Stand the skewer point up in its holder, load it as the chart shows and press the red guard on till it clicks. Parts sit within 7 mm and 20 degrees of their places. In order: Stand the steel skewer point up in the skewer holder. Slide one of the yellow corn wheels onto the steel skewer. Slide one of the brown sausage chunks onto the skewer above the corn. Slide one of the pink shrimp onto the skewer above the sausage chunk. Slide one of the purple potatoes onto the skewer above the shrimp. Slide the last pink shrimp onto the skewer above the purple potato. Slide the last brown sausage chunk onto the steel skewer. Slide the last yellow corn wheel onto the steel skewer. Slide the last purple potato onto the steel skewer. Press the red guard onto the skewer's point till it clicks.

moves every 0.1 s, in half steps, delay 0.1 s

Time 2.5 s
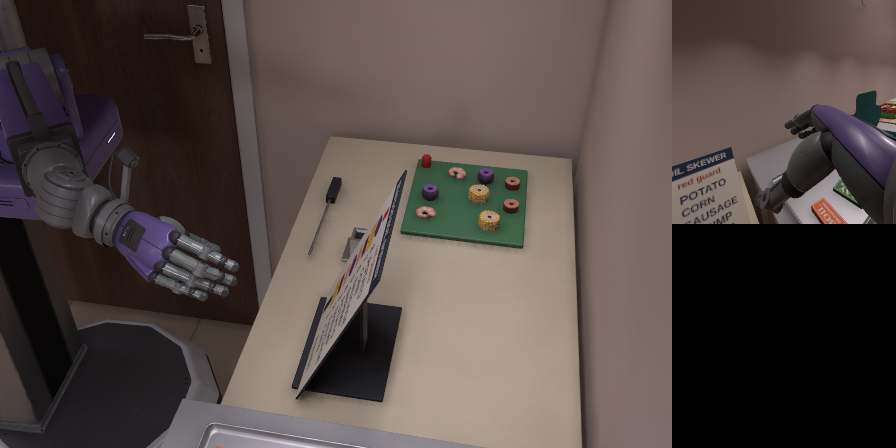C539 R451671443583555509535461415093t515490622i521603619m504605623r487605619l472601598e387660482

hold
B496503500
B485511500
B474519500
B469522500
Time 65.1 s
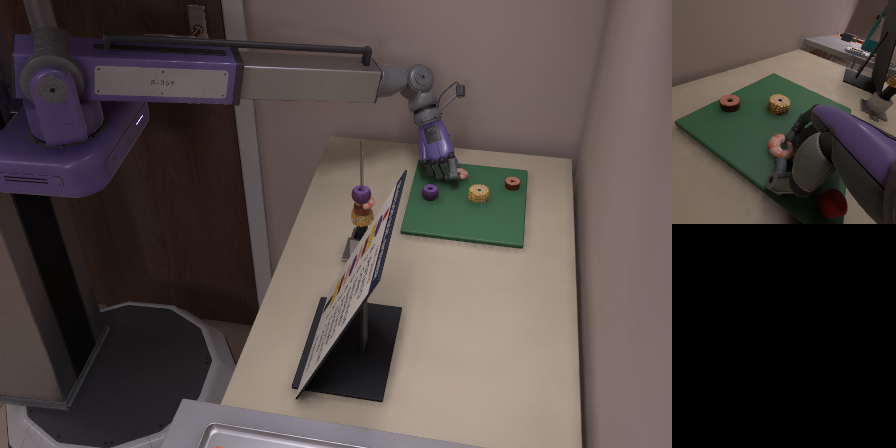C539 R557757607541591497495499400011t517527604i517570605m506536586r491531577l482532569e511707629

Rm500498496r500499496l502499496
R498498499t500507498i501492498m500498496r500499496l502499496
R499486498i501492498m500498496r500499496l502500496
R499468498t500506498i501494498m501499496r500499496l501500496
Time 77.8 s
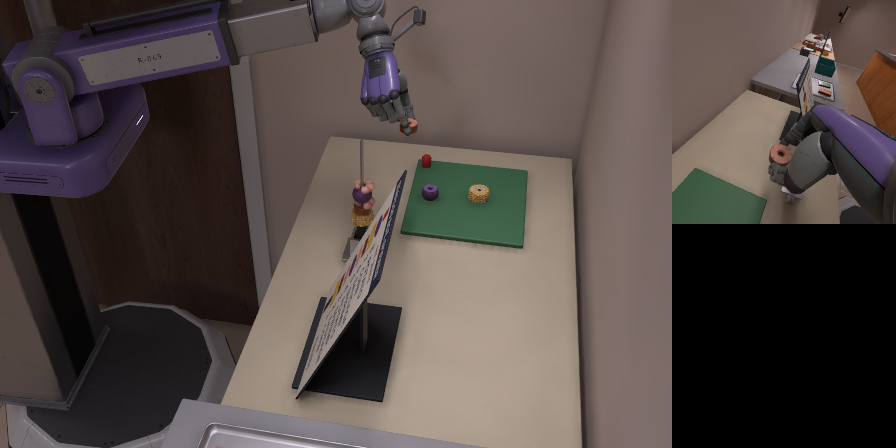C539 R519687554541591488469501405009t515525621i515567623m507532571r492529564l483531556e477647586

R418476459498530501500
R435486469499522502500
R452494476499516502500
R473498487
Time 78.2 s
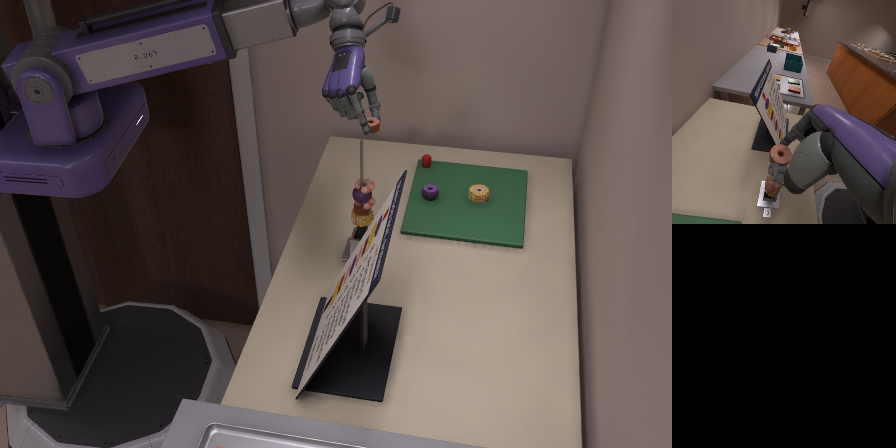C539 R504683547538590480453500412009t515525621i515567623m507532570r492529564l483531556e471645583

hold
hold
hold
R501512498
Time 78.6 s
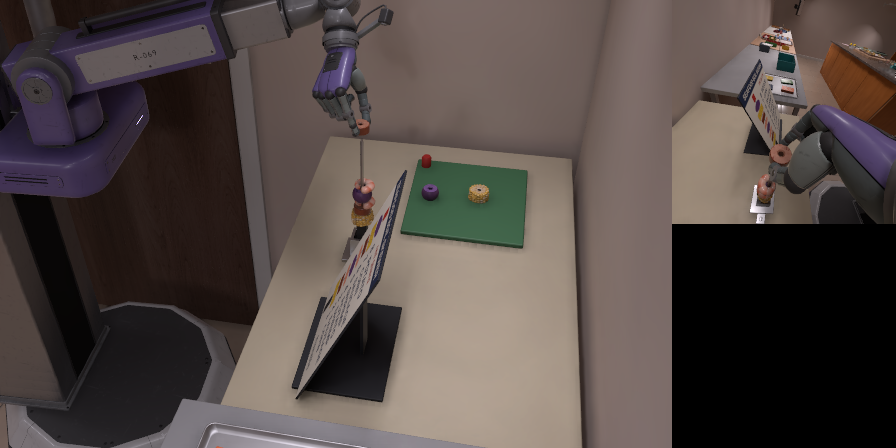C539 R501683546537591479450500413009t515525621i515567623m507532570r492529564l483531556e469645583

R504524499502502499500
R502534499
R499540498
R498554499
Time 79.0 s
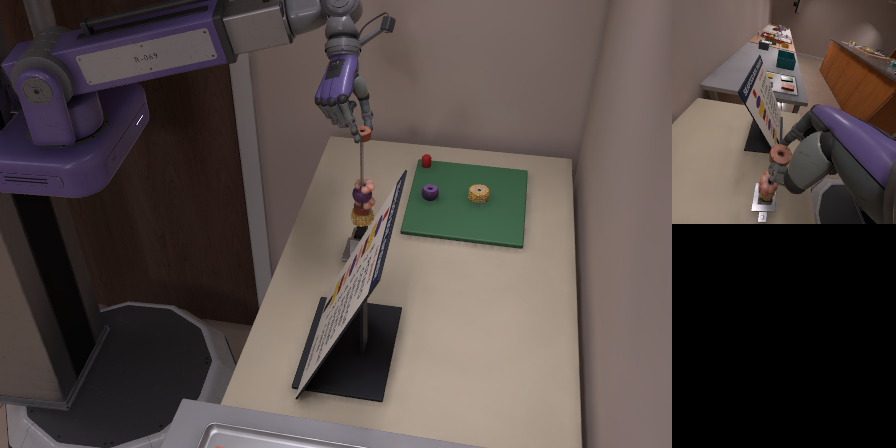C539 R502689546536591479449500414009t515525621i515567623m507532570r492529564l483531556e470650582

R498568499
R498578499
R498580499t500508498i501491498
R498566501t500503500i500497500
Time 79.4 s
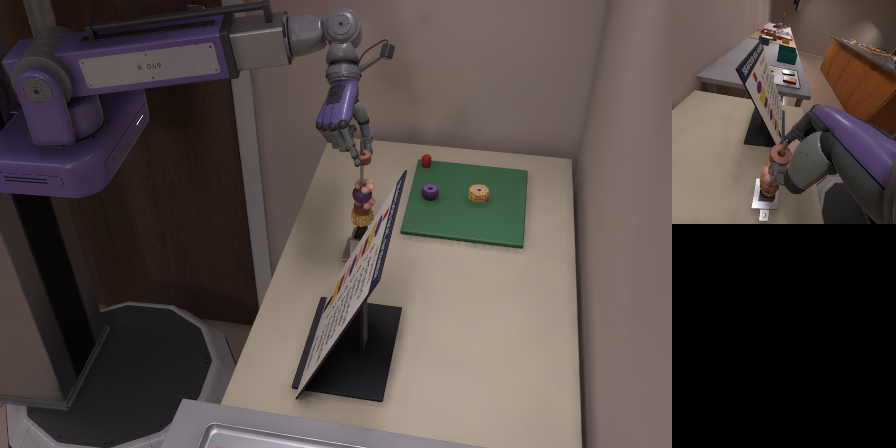C539 R502701545536591479449500414009t515525621i515567623m507532570r492529564l483531556e469660582

R498544501t500499500i500501500r500500499
R498520499r500500499
R498506499t500499500r499500500
Ri500501500r499500500
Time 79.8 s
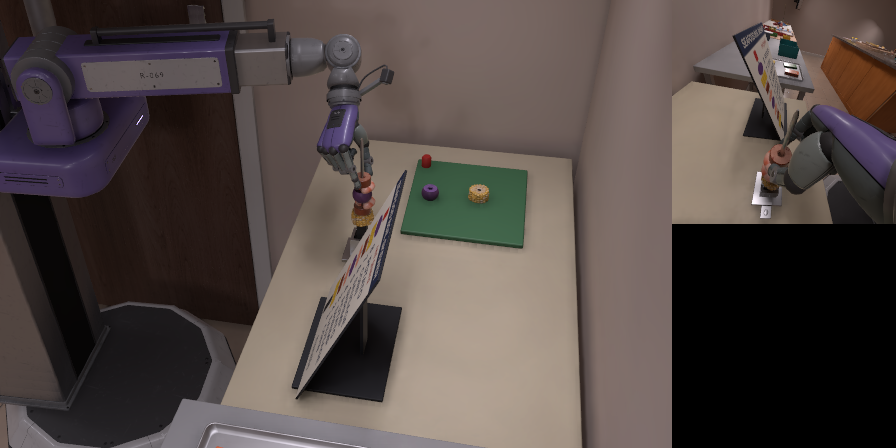C539 R502712546537591479449500414012t515523622i515569623m507532570r492529564l483531556e469669582

Rt500497500i500503500r500500499
Rt500493500i500508500m500500503r500500503l500500502
Rt500492500i500510500m500501507r500501507l500499506
Rt500495500i500507500m500500509r500501506l500500510
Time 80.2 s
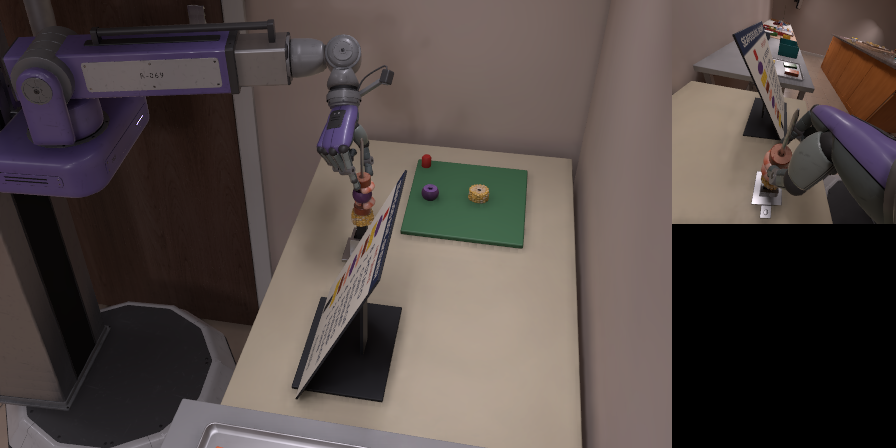C539 R502712546537591479449500414020t515519622i515574623m507532572r492529566l483531557e469668582

Rm500503510l500500505
R496496499i500501500m499503509r500501503l500502508
R485486506t500496500i500504500m499503506r499501503
R475474515i500505500m500501503r499501503l500501506
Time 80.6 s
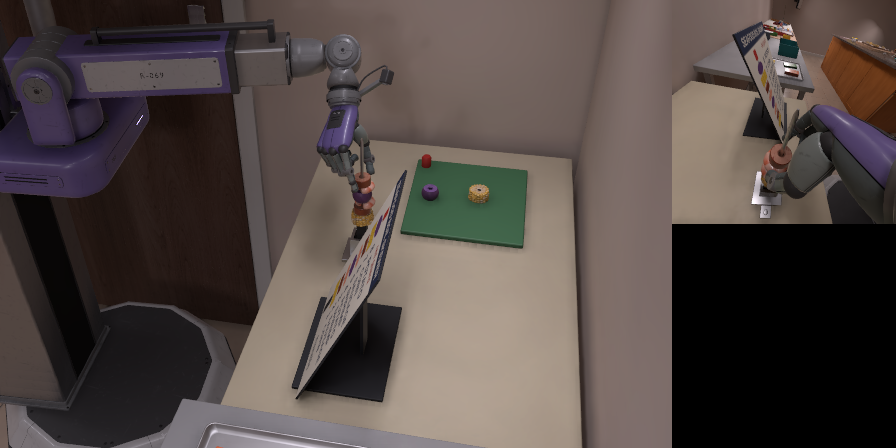C539 R501712546536591479449500414027t515515622i515580623m506535584r492530573l482531566e468668583

R472464533500498500500m500501502r499501503l500501502
R479462552498494501500i500501500l500501502
R513482567499490502500r500500501
R550506573501486502500
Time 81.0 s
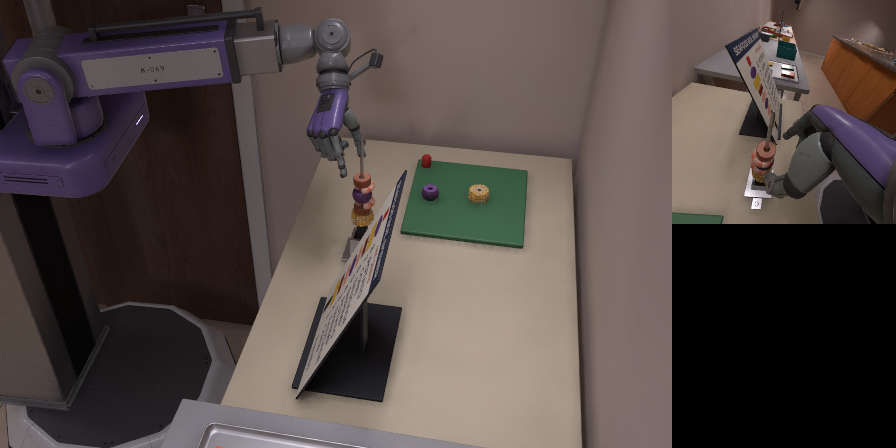C539 R497705555537591479452499412033t515512622i515584623m506536586r491531577l481532570e465663591

R574528564500484500500
R584538553500482500500
R587546544502482499500
R590550539502482499500
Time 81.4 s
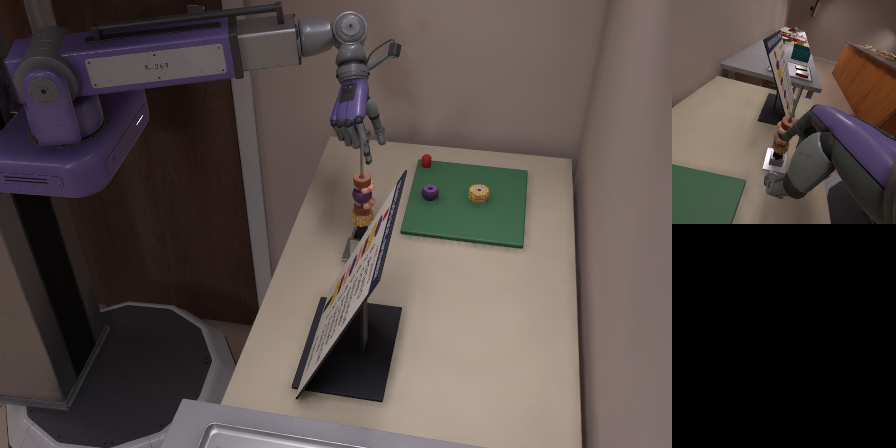C539 R511710566538591482461499408033t515512622i515584623m506536586r491531578l481533570e475667599

R591552534502482499500
R590552530502482499500
R587552529502482499500
R587554529502482499500
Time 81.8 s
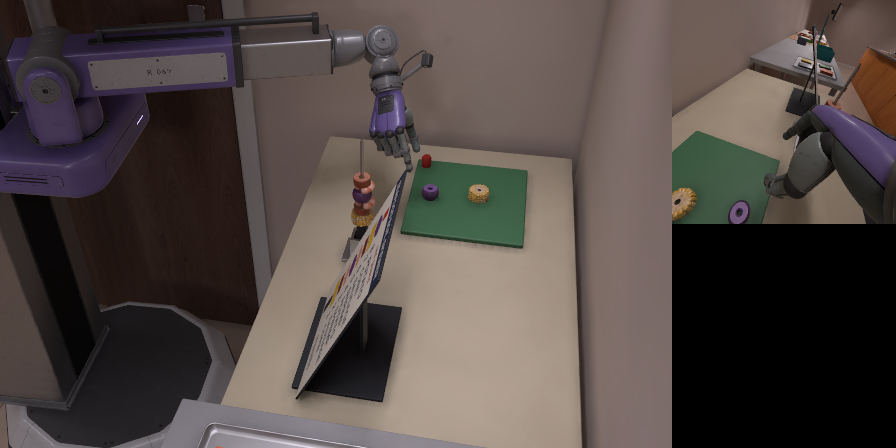C539 R530721574539591488472499404033t515512622i515584623m506536586r491531578l481533570e490676604

R589556527501482498500
R587556527501484498500
R578552526502486499500
R569550522502488499500
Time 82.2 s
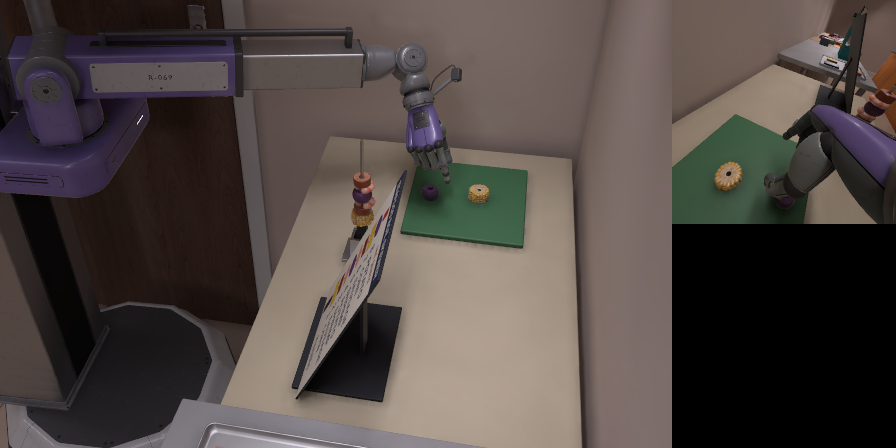C539 R551734581540591494485500401033t515512622i515584623m506536586r491531578l481533570e509689609

R552540516501492498500
R534528511
R516514504500498500500
R504502499500498500500
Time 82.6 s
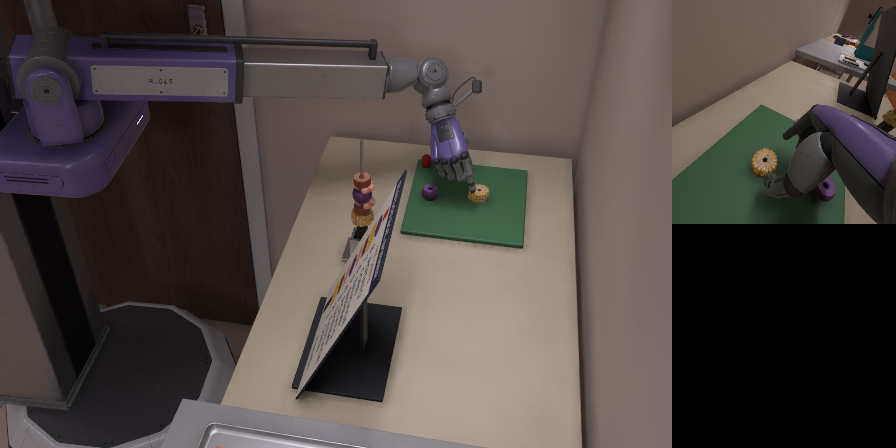C539 R561742585541591496490500401033t515512622i515584623m506536586r491531578l481533570e515694611

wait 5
R498496499
hold
hold
hold
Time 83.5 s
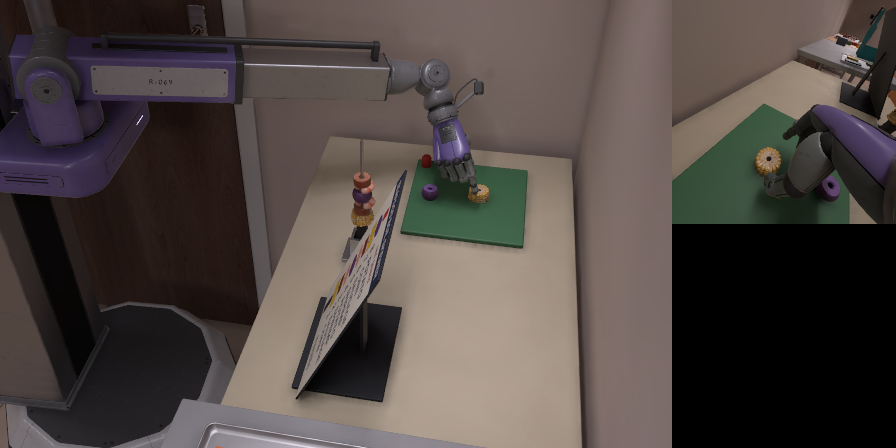C539 R562743585541591496491500400033t515512622i515584623m506536586r491531578l481533570e516695611

R501508498
R506518498
R510528497
R512530497t501501500i500499500
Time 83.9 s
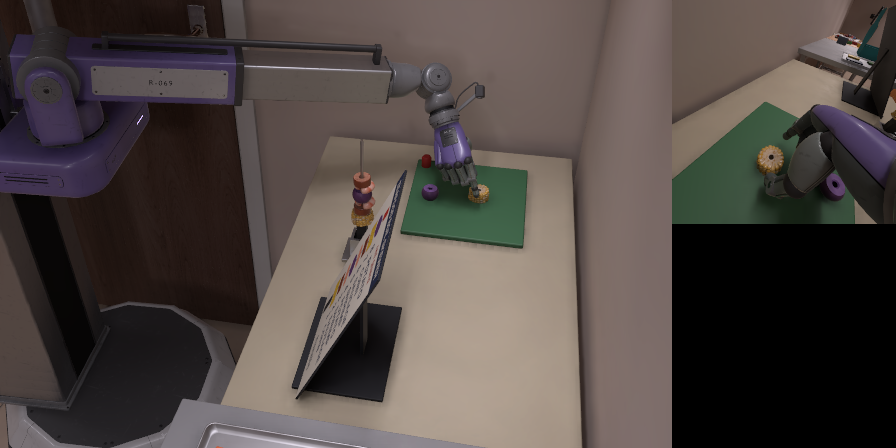C539 R563746585541591496491500400033t515512622i515584623m506536586r491531578l481533570e517698611

R510526497t501505500i500496500
R508518498t501508500i500493500
R504508499t500510500i500490500
hold
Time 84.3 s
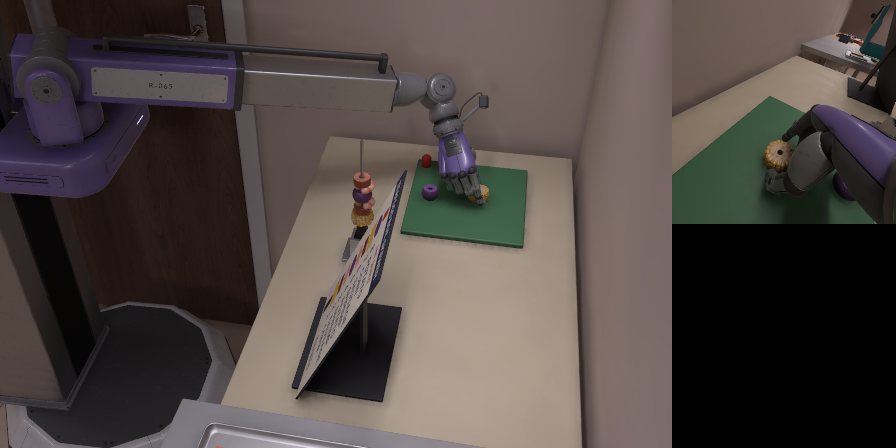C539 R565751585541591496491500400025t516517622i515579623m506536587r491531578l481533570e519702611

R498498499t500505500
Rt500496500l501500500
Rt500501499i500491499m500499497r500499497l501499498
Rt500507498i501487499m500498496r500499496l502499496
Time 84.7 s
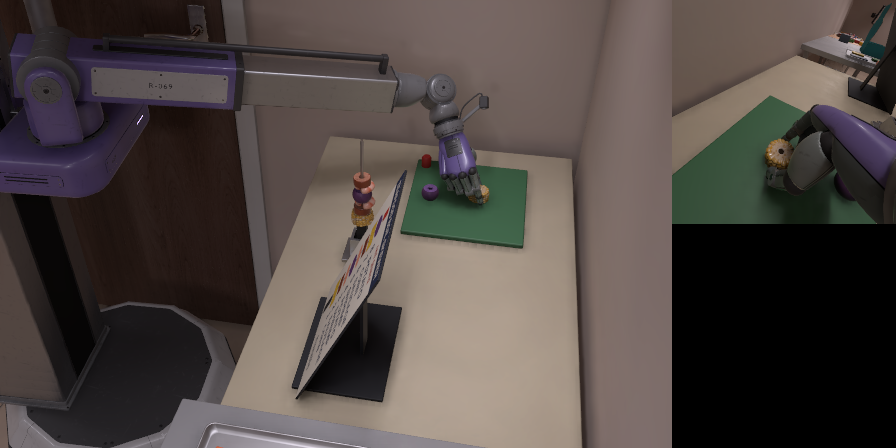C539 R565751585541591496491500400022t515518622i515574623m506536586r491531577l482532570e520702611

R498494499t501510498i501491499m500498496r500499496
R498478499t501514497i501488499m500498496r500499496l502500496
R497458497t501515497i501487498m500498496r500499496l502500496
R490436493t501514497m500499496r500499496l501499496
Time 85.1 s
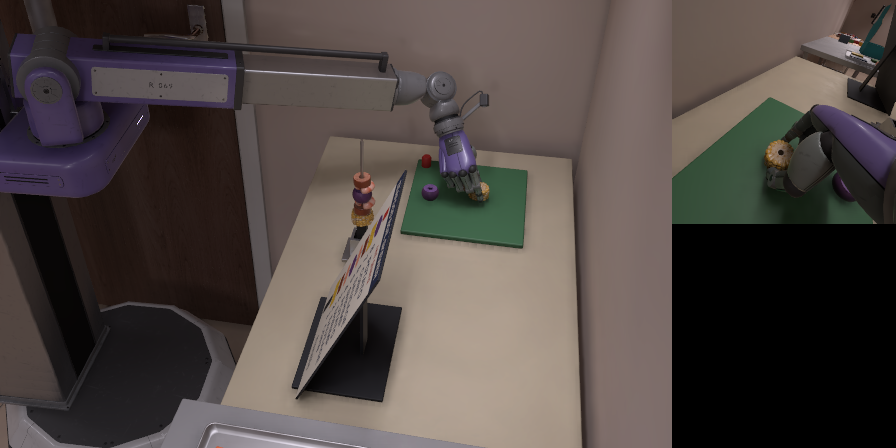C539 R565747585541591496491500400019t515519622i515572623m506533581r492530573l483531564e519698611

R479420485499502498500t501513497m501499496r500499496l501499496
R463412473501504498500m501499496r500499496l500499496
R448412465500506500500m500499496r500499496
R440414459500508500500t501512498m500499496r500499496l500500498
